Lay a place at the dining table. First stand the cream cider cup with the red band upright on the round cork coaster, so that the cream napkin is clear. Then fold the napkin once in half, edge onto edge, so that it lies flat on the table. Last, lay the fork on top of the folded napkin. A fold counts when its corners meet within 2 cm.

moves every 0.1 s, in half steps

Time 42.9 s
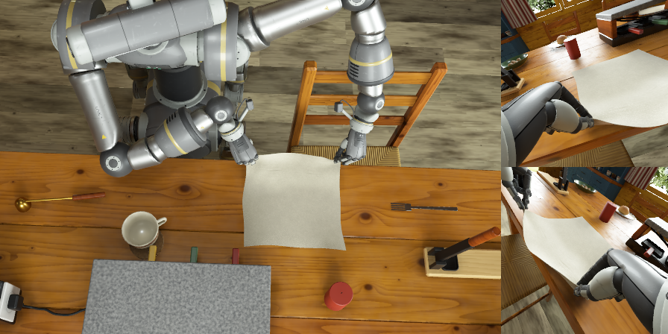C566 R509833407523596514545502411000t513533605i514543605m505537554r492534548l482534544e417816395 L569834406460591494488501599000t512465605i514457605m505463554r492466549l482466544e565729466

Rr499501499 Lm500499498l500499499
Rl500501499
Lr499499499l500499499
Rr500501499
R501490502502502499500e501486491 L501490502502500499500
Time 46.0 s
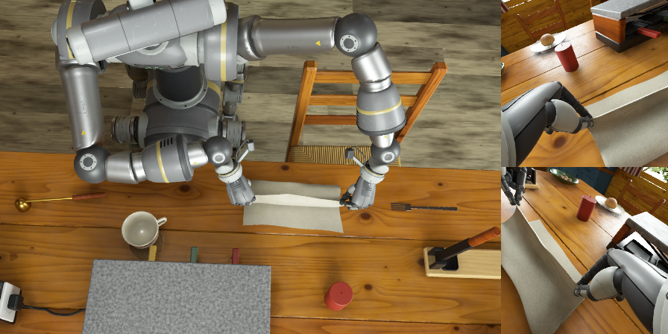C566 R508831373524596517537508408000t513533605i514543605m505538552r492536547l482535542e409792380 L570831370462592511502489599000t512464605i514457605m505462553r491464547l482465543e563731432

R498546456498502501500e497526510 L498546456500504500500
R498538465e499526509 L499538466
R498526475 L498526475
R499518485 L499518484497500499500
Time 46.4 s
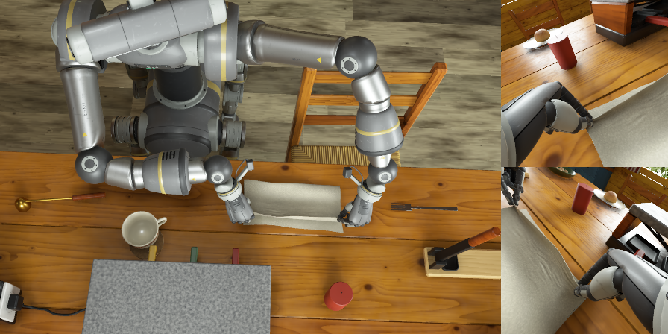C566 R507839365523596517537507407000t513533605i514543605m505538552r492536547l482535542e408796382 L570840363463592512504489599000t512464605i514457605m505462553r491464547l482465543e564740425

R500508494
hold
R500500500
L500500500
R500500500
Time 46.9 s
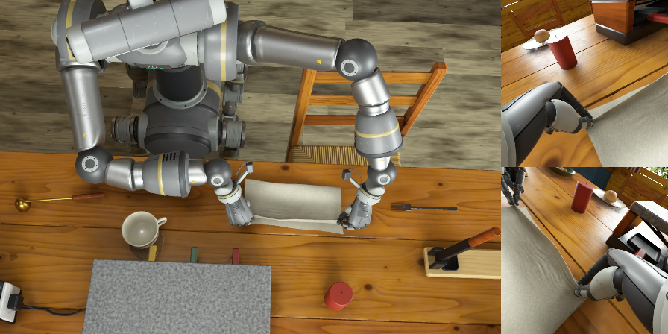C566 R507840364523596516537507407000t513533605i514543605m505538552r492536547l482535542e408797382 L570841362463592511504490599000t512464605i514457605m505462553r491464547l482465543e565741425

R498500501500502500500 L499500496500502500500
R495498504500506500500 L495500491500506500500
R496500506500506500500 L492500490500506500500
R497500503 Lt503481492
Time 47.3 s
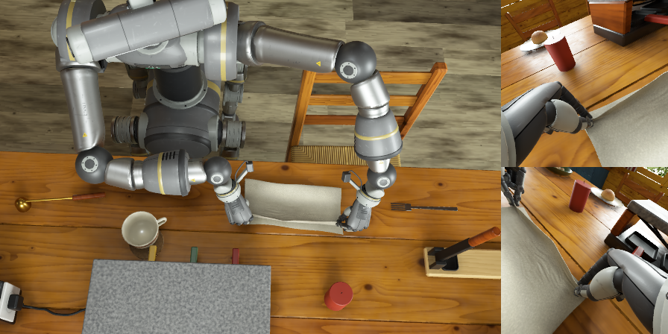C566 R507840365524596516534507406000t513533605i514543605m505538552r492536547l482535542e408797382 L569841360463592512507490599000t511464605i514457605m505462553r491464547l482465543e564742424

R498500501
hold
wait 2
Rt502515494i503487494m500500502r500500501l500500501 Lt502488495i502512495m500500502r500500501l500500501
Rt500500498i500502499m500500505r500499505l501499503 Lt502503499i500498499m500501506r500501505l501502502
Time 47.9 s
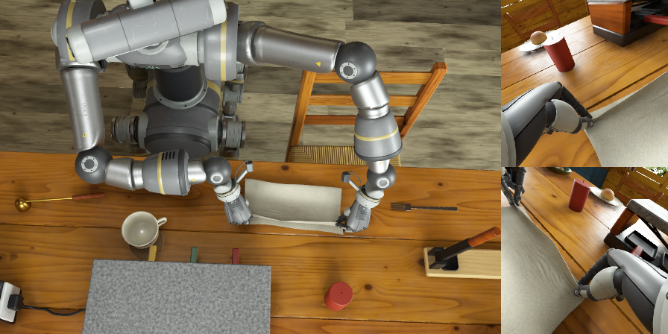C566 R506840365524596516534507406000t513533605i514543605m505538553r492536547l482535543e408797382 L569841360463592512507490599000t511464604i514457605m505462554r492464548l482465543e564742424

Rt500489499i499514500m500498507l501498506 Lt501515500i499486500l501502506
Rt500487499i498517500m500500506r500498507l500499504 Lt502516500i499483500m500500505r500502506l500501504
Rt500487500i499515500m500501503 Lt501514500i499485500m500499503r500501504l500500502
Rt500494500i499506500m500500502l500500501 Lt500506500i499494500m500500502l500500501
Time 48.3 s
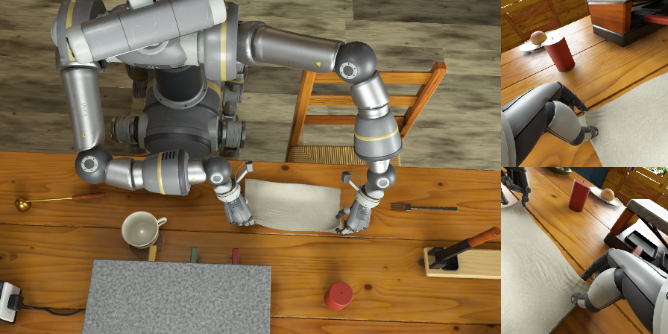C566 R506840365524596516534507406015t512520604i513559605m505538560r492533555l482534547e408797382 L569841360463592512507490599015t513480604i513441605m505463560r492466554l482467548e564742424

Rm500500502l500500501 Lm500500502r500500502l500501502
Ri500499500 Li500501500
R499500496496502499500m500500501l500500501 L501500496498500501500t500499500
R499502492493502498500l500500501 L499500492494500500500m500500501
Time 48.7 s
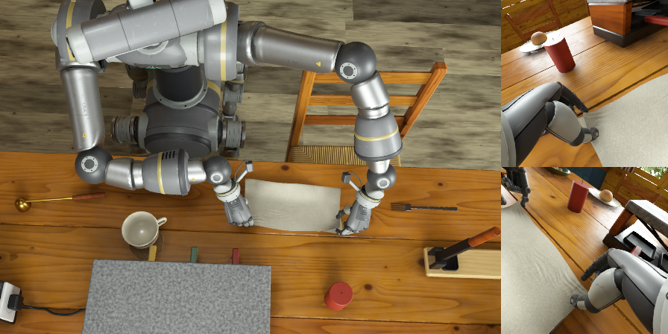C566 R506840364524596513533505406016t513520604i513559605m505537562r492533555l482533549e408797382 L569841359463592511507491599016t513480604i513441605m505463561r492466556l482468550e564742424

R499502490490500497500 L499502492490500501500
R499500490489500498500m500500501 L501500489488500502500
R498502488488500496500 L500500487487500500500
R497502486490500495500 L500502487487500500500
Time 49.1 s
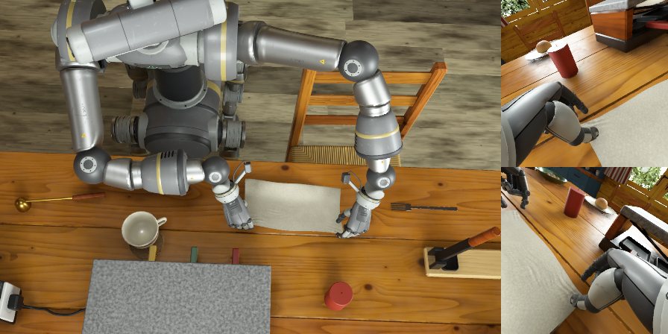C566 R506841361527596505533496406016t513520604i513559605m505537562r492533555l482534549e407798382 L569841357463593503508500600015t513480604i513441605m505463562r492466556l482468550e567745427

R498502488490500495500 L498502488487500500500
R499500490489500498500 L498500488488500502500
R499484496493500498500 L499484496
R499464504e497480491 L501464504
